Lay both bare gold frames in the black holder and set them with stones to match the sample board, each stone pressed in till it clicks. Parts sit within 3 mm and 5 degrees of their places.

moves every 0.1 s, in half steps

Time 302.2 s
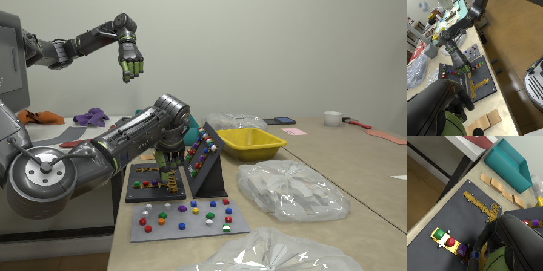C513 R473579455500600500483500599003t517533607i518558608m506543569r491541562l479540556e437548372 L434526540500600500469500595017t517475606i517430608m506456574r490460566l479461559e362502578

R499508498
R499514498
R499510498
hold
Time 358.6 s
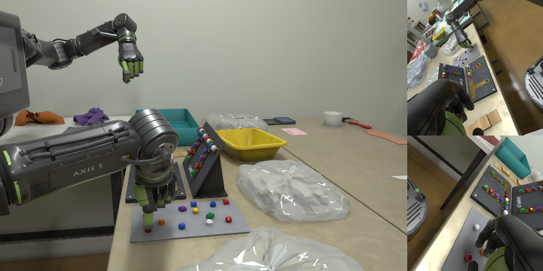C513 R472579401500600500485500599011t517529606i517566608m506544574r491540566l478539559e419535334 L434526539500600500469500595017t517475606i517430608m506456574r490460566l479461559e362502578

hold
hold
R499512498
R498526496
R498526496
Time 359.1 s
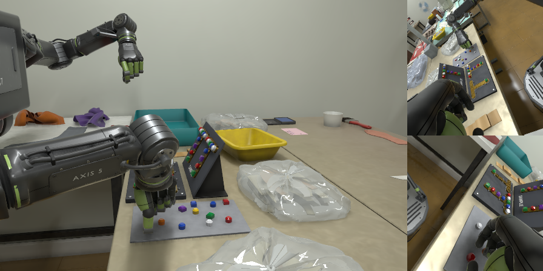C513 R472582401500600500485500599011t517529606i517566608m506544574r491540566l478539559e418536334 L434526540500600500469500595017t517475606i517430608m506456574r490460566l479461559e362502578

R499514498
R499506498
hold
hold
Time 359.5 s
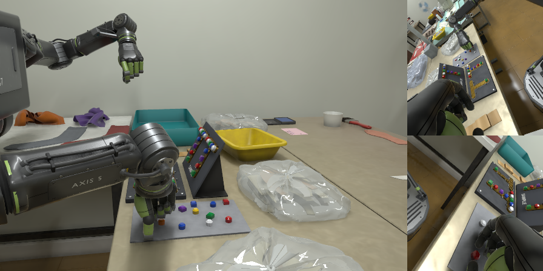C513 R472585401500600500485500599011t517529606i517566608m506544574r491540566l478539559e418537334 L434526539500600500469500595017t517475606i517430608m506456574r490460566l479461559e362502578

hold
Rt500504500i501495500
hold
Ri500495500
Rt500502500i500495500
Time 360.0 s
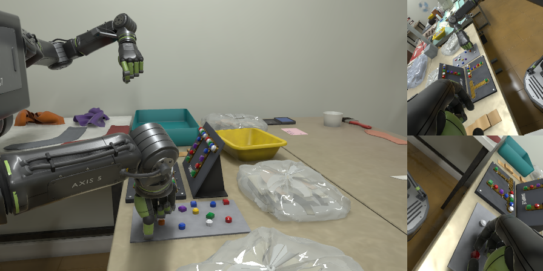C513 R472585401500600500485500599004t517532606i518560608m506544574r491540566l478539559e418537334 L434526539500600500469500595017t517475606i517430608m506456574r490460566l479461559e362502578

Rt500502500i500495500
Rt500502500i501494500
Rt500500499i500498498m500500499
Rm500500498r500500498l501500499
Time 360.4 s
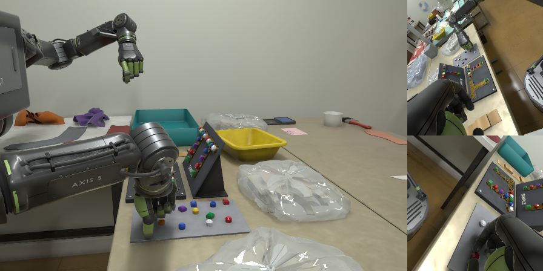C513 R472584401500600500485500599003t517532607i518557608m506544574r491540566l478539559e418537334 L434526540500600500469500595017t517475606i517430608m506456574r490460566l479461559e362502578

Rm500500497r500500497l501500498
Rt500503499i500497499m500500497l500500497
R500490500r499501498
R498476501
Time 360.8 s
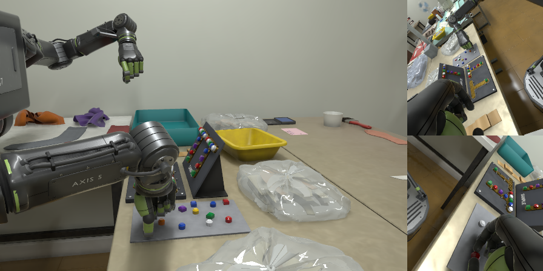C513 R472583401500600500485500599002t517533606i518558608m507544570r490541562l478539556e418537334 L434526539499600500469500595017t517475606i517430608m506456574r490460566l479461559e362502578

R497468511
R492472532
R488476559
R485478583
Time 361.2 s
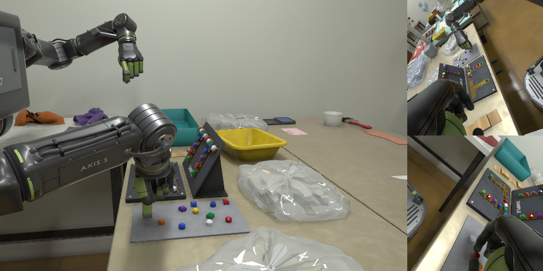C513 R470578410500600500485500599002t517533606i518558608m507544570r490541562l478539556e420537336 L434526539500600500469500595017t517475606i517430608m506456574r490460566l479461559e362502578

R481480596
R481484599
R482488601500498500500
R482492601
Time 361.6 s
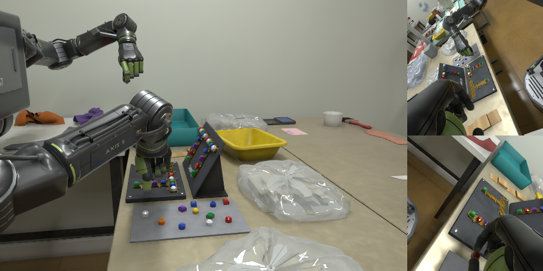C513 R466575432500600500484500599002t517533606i518558608m507544570r490541562l478539556e428542348 L434526540499600500469500595017t517475606i517430608m506456574r490460566l479461559e362502578

R481494599
R481496599
R482498601
R482500601
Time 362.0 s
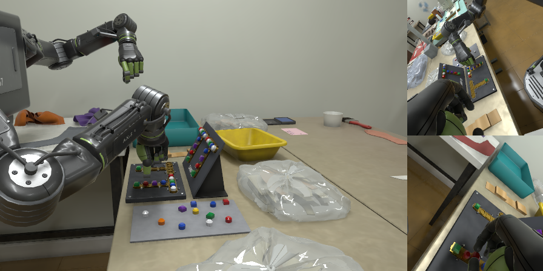C513 R462575454500600499484501599002t517533606i518558608m507544570r490541562l478539556e435546365 L434526540499600500469500595017t517475606i517430608m506456574r490460566l479461559e362502578

R481502599
R480506597
R481510592
R485512581
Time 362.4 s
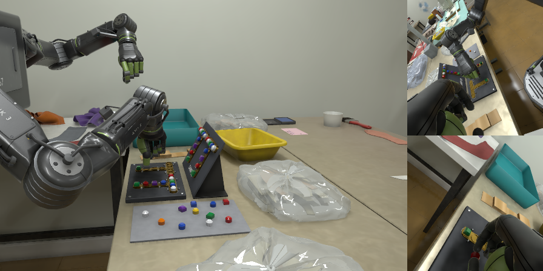C513 R458577475500600499484501599002t517533606i518558608m507544570r490541562l478539556e439549382 L434526540499600500469500595017t517475606i517430608m506456574r490460566l479461559e362502578

R488512561502498499500
R490512541
R494510523
hold
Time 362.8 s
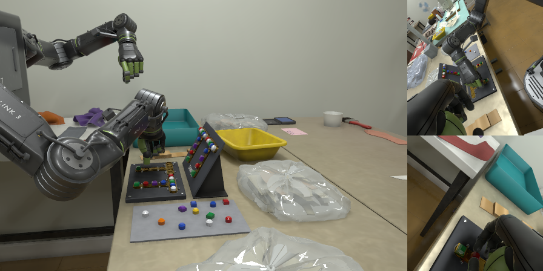C513 R457579484500600500483500599002t517533606i518558608m507544570r490541562l478539556e439549391 L434526540499600500469500595017t517475606i517430608m506456574r490460566l479461559e362502578

hold
hold
hold
R499506498
R499512498
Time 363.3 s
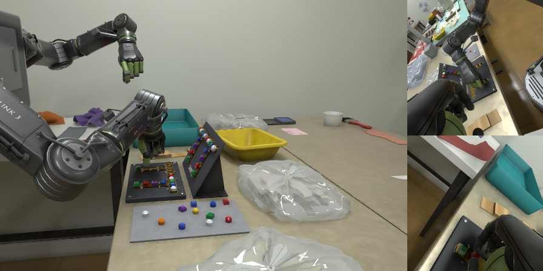C513 R457580484500600500483500599002t517533606i518558608m507544570r490541562l478539556e439549391 L434526540500600500469500595017t517475606i517430608m506456574r490460566l479461559e362502578

R499508498
R499502498
hold
hold
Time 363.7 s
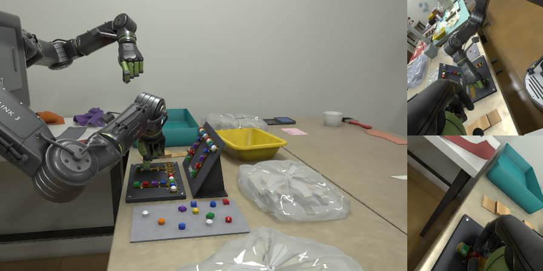C513 R457581484500600500483500599002t517533606i518558608m507544570r490541562l478539556e438550391 L434526540500600500468500595017t517475606i517430608m506456574r490460566l479461559e362502578

Rt500501500i500498500
R499502498t501500500i500499500
R499500498t500498501i500502500
R499498498t500495501i500505500
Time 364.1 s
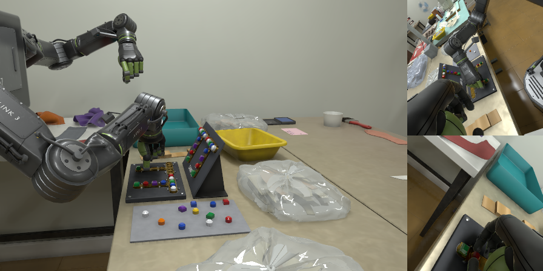C513 R457581484500600500483500599004t518532607i518559608m507544570r490541562l478539556e438550391 L434526540500600500469500595017t517475606i517430608m506456574r490460566l479461559e362502578

R499488498t499493500i499508500m500500501r500500501l500500501
R500478496t499494500m500500502r500500502l500500502
R503478489t500499499m500500503
R506488481t501502500r500500502l501500502
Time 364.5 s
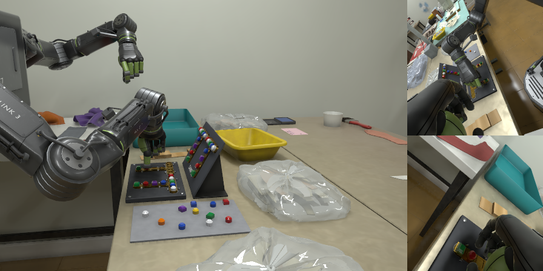C513 R458578482500600500483500599013t517527606i517566608m507544573r490541564l478539558e439549391 L434526540500600500469500595017t517475606i517430608m506456574r490460566l479461559e362502578

R507498480m500500502
R508504482t500501500i500499500
R503512489r500499501l500500501
R500520496
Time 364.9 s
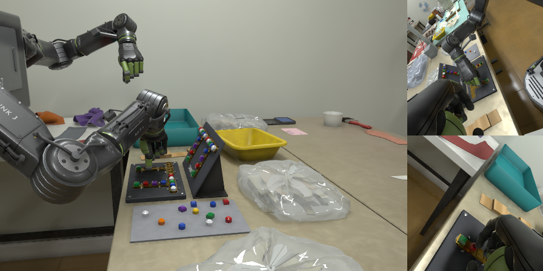C513 R459579480500600501483499599011t517528606i518565607m507544574r490541566l479539559e439549388 L434526540500600500469500595017t517475606i517430608m506456574r490460566l479461559e362502578

R498528496
R499532494
R500528491i499502503
Ri499503505
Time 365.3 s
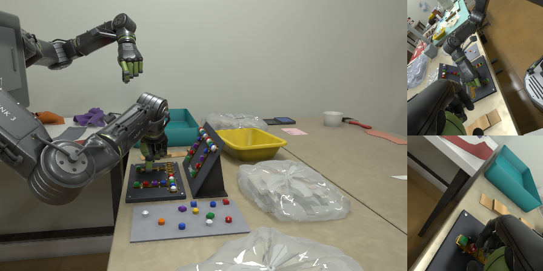C513 R459580481500600502483498599010t517528606i518563603m507544574r490540566l478539560e438550388 L433526540500600500468500595017t517475606i517430608m506456574r490460566l479461559e362502578

Ri499504506
Ri498504507
R499520489i498505508
R499494489i498505509
R501470488i498506508
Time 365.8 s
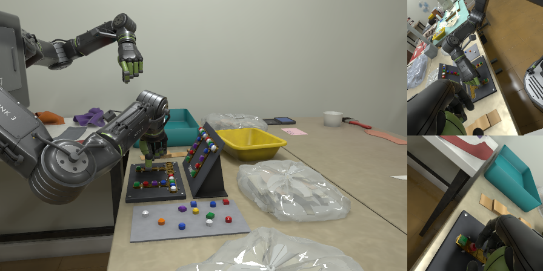C513 R459578480500600501483499599011t517528606i517566610m507544574r490540566l478539560e439549388 L434526540500600500469500595017t517475606i517430608m506456574r490460566l479461559e362502578

R510468476497494499500i499505505
R518476458500486500500i500500499
R528488435500484500500i501497496
R537492417500484500500i501496496
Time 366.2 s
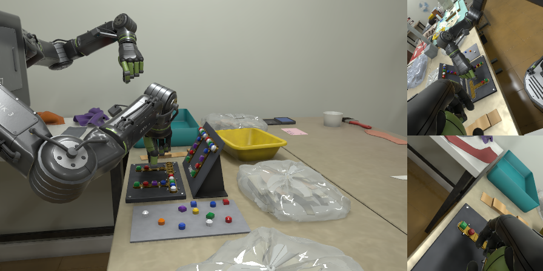C513 R464575469500600500475500597012t517528606i517567609m507544574r490540566l478539560e441546383 L434526540500600500469500595017t517475606i517430608m506456574r490460566l479461559e362502578

R543496407500482500500
R546500400500482500500
R547504397500484500500
R547504397500484500500
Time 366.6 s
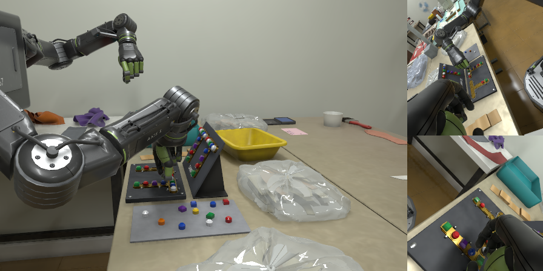C513 R474575448500600501462499593011t517528606i517565608m507544574r490540566l478539560e441543370 L434526540499600500469500595017t517475606i517430608m506456574r490460566l479461559e362502578

R546506400500484500500
R544508404497484499500
R539510416497484499500
R530510434500484500500
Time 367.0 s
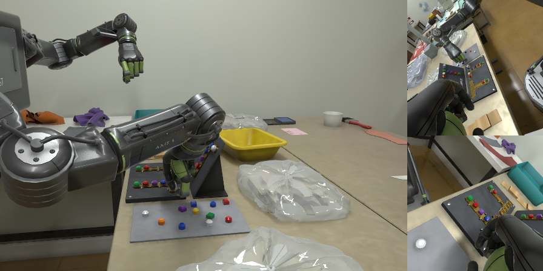C513 R484578429500600500451500587011t517528606i517565608m507544574r490540566l478539560e441538363 L434526540500600500468500595017t517475606i517430608m506456574r490460566l479461559e362502578

R522510452500484500500
R514506467500484500500
R507504483
R500500496499496498500
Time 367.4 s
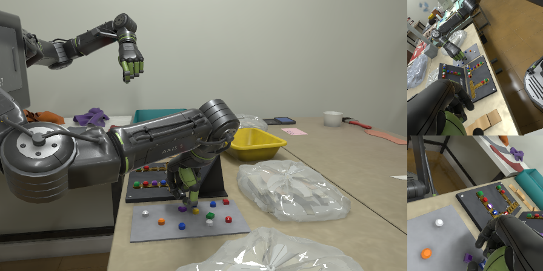C513 R487579423500600501444500583011t517528606i517565608m507544574r490540566l478539560e442537363 L434526540499600500468500595017t517475606i517430608m506456574r490460566l479461559e362502578

hold
hold
R499516498
R501530497
